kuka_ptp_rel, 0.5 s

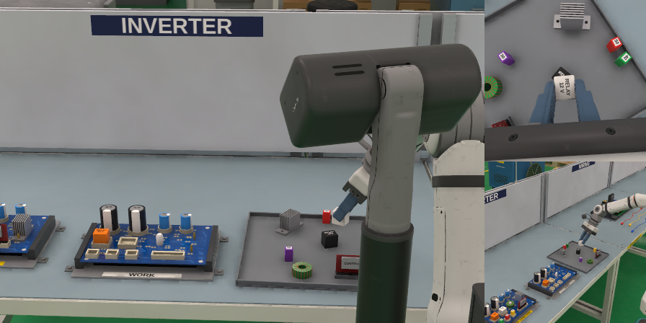R joints 2 17 101 35 50 -80, 621 83 885, 28 44 -85, 85 -53 0, 23. Torso joints 277. Camera -789 309 1578, 92 -2 -38, -2 -100 0

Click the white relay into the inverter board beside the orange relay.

PTP_REL {A1 -11.71, A2 1.93, A3 -3.95, A4 -1.60, A5 -0.37, A6 5.53}
GRIP(0.0)
